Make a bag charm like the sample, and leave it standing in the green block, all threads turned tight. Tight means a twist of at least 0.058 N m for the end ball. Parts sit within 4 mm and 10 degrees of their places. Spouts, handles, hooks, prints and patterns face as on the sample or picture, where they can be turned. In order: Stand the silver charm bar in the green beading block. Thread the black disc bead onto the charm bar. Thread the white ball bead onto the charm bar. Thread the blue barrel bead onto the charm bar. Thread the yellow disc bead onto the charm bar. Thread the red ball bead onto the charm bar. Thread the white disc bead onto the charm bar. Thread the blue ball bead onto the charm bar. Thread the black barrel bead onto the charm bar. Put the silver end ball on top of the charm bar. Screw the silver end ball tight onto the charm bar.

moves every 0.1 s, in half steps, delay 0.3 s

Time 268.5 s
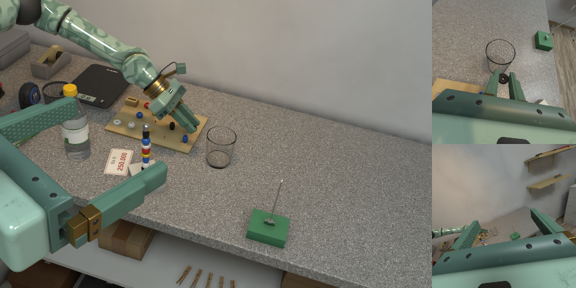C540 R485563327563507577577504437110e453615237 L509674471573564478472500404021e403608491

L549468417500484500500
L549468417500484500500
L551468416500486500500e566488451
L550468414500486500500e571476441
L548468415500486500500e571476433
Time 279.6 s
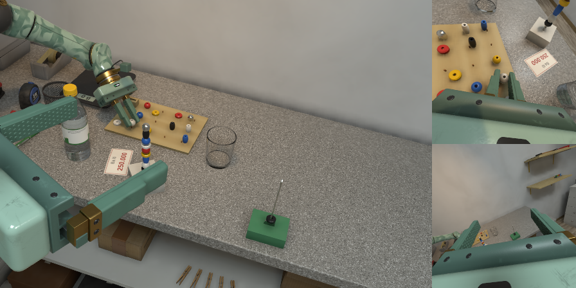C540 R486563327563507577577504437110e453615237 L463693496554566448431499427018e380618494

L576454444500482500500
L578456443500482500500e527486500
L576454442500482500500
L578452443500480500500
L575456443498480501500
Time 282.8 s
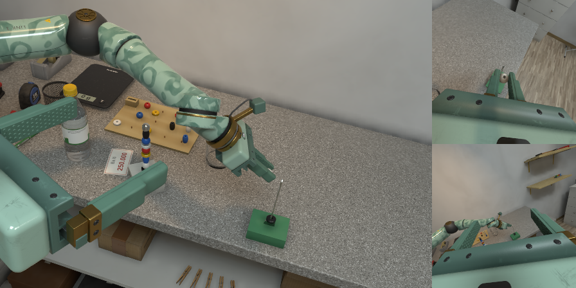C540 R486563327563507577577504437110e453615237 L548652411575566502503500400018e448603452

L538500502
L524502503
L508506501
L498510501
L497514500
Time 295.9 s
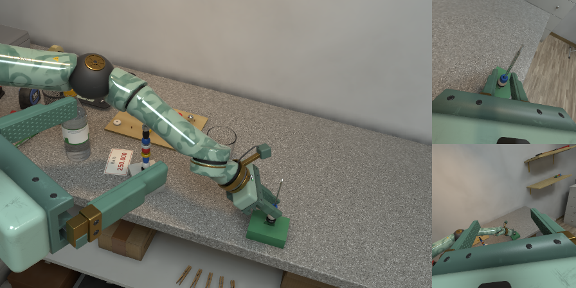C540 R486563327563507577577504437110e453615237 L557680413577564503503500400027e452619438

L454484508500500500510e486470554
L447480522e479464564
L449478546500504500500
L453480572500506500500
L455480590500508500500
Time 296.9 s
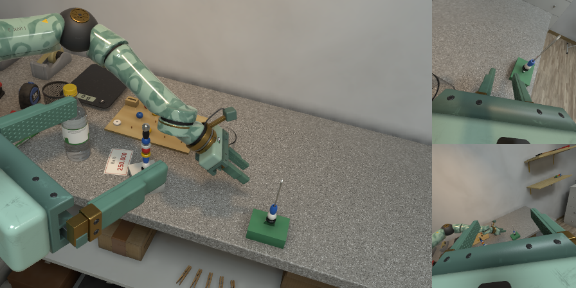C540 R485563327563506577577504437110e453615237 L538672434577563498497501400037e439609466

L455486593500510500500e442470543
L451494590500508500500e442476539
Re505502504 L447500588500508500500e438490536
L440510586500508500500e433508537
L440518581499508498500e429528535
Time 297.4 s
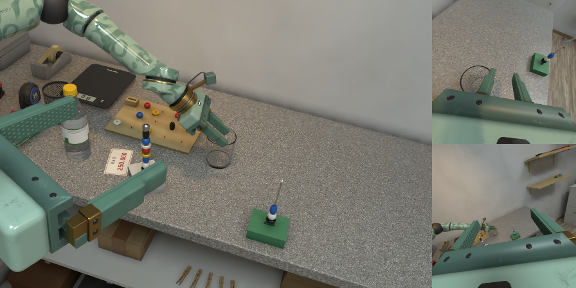C540 R485563327563507577577504437110e453615237 L526668460577564491488500401037e422602481

L436526576500510500500e424544531
L432532574500510500500
L433534571500510500500
L433536571500510500500
L433534569500508500500
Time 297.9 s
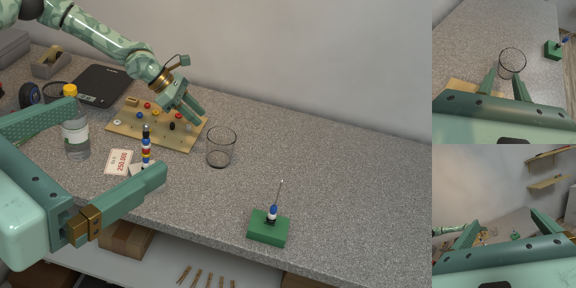C540 R485563327563506577577504437110e454615238 L509673482576564485481500402037e403606491

L434534570502508499500
L433536571502510499500
L436536569502510499500
L441532566
L453526555500504500500
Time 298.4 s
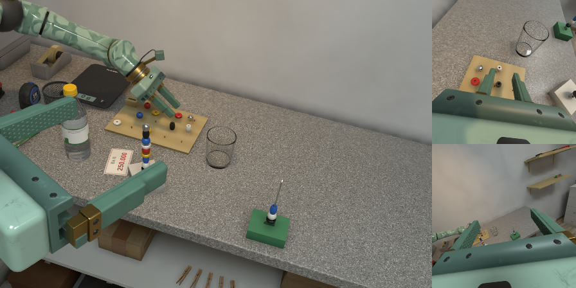C540 R485563327563507577577504437110e454615238 L491682501574564480474500404037e388616494

L465520541
L480514527
L490508514
L496502505
hold
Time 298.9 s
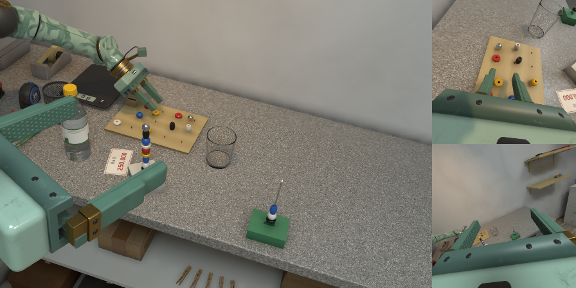C540 R485563327563507577577504437110e454615238 L478690516573564476469500405037e384621493

hold
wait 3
L505514497502502499500
L509528496
L508532497
L502526499
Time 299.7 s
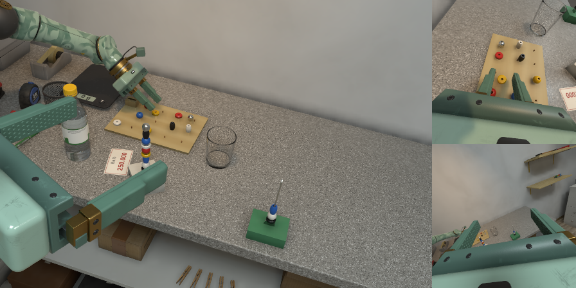C540 R486563327563507577577504437110e454615238 L477691517573564476469500405037e384621493

L500514500
L499504498
hold
L498500501500500500479
hold
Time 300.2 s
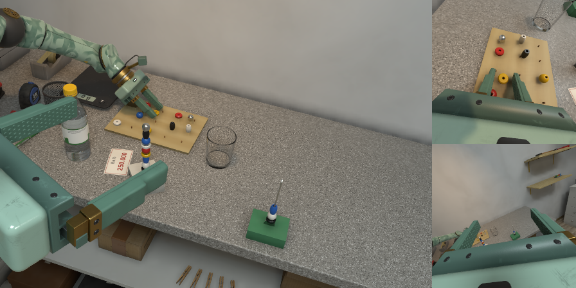C540 R486563327563507577577504437110e454615238 L479697516573564476468501405037e388626492

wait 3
L500500500500500500494
hold
hold
L500480500
L500458497
L507446485
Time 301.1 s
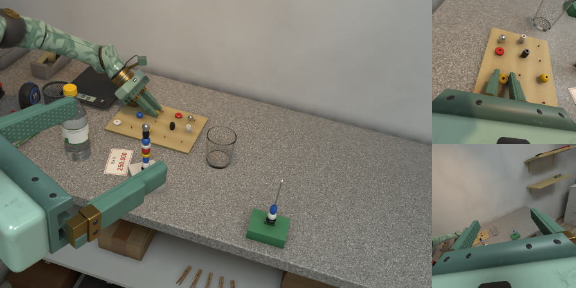C540 R485563327563507577577504437110e454615238 L478697516573564476468500405021e388626492

L517442469500498500500
L533448445500494500500
L546458426498492501500
L552462414497492500500e512474504
L554462413499492498500
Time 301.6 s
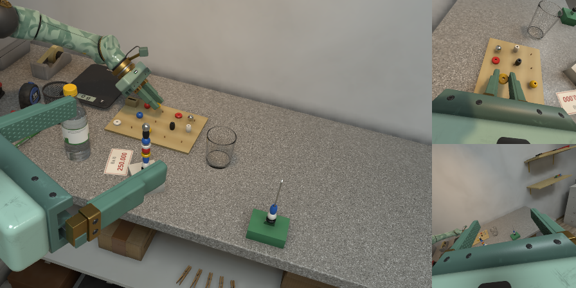C540 R485563327563506577577504437110e454615238 L480687513573564477469501405021e384620494

L554460413500492500500
L552462414498492501500
L552464417498492501500
L552464414498490501500
L552464414498490501500
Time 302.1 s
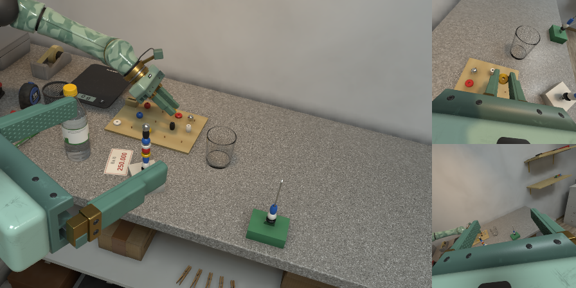C540 R485563327563507577577504437110e454615238 L494676492575563482476501403021e387612494

L554466416500490500500
L554468416500490500500
L555470415500490500500
L555472415500490500500
L556474412500490500500
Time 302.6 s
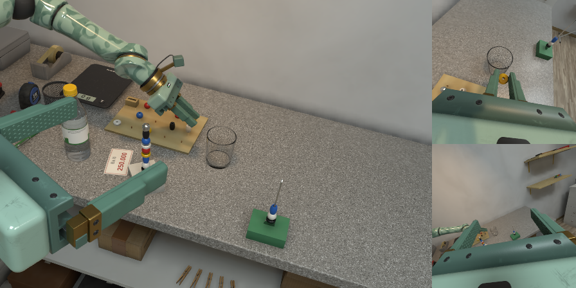C540 R486563327563507577577504437110e454615238 L509667469576564487484500401021e401606492

L556476412500492500500e578494455
L556478412500492500500e578490448
L554476413502492499500e576492442
L554476413502490499500e575494436
L556476412500490500500e572492428
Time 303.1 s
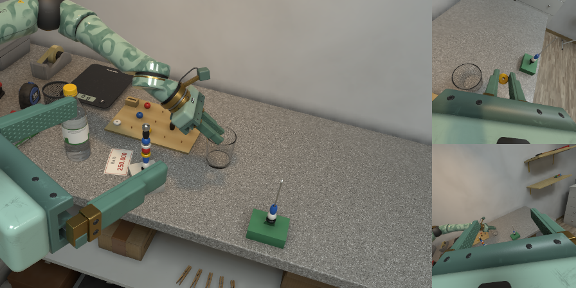C540 R486563327563507577577504437110e454615238 L524660446577564494492500400021e420607483

L552478414500492500500e563492426
L546482426500494500500e554490428
L536488443500496500500
L529490461
L521496471
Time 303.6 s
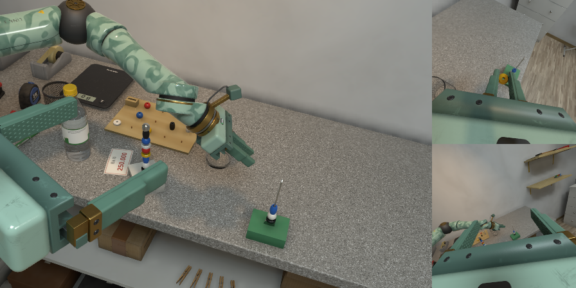C540 R486563327563507577577504437110e454615238 L540654422577564500500500400021e440605465

L513498484
L505500494
hold
hold
L500498500
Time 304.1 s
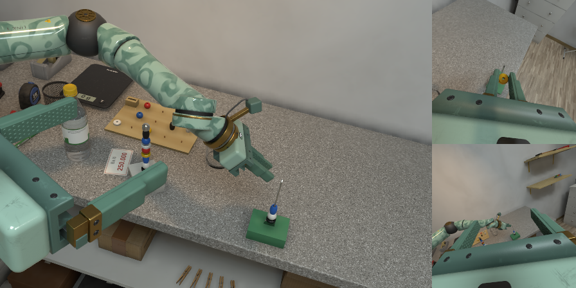C540 R486563327563507577577504437110e453615237 L547652412577564502502500400021e447604453

hold
hold
hold
L508500501
L521500502
L530502501
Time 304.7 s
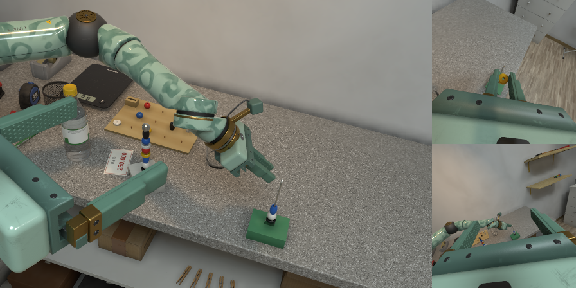C540 R486563327563507577577504437110e453615237 L547652411577564502502500400021e447604453

L533502501499498498500
L531500503
L524500503502500499500
L513504501
L503506500
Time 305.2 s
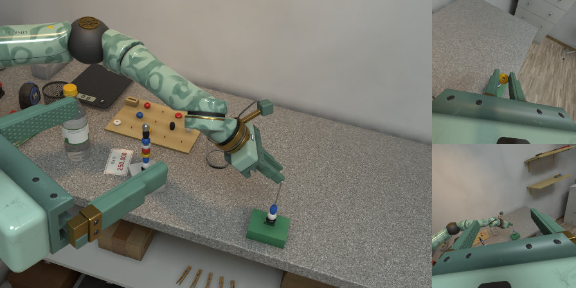C540 R486563327563507577577504437110e453615237 L553653412577564502503500400021e450606448

L499508498
L500514500
L500524500
L500534500
L498550501
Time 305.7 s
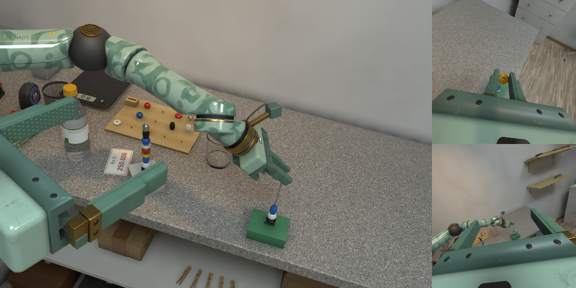C540 R486563327563507577577504437110e453615237 L557654412577564502503500400021e451608445

L498562501
L498564501
L500554500
L499538498
L500522500
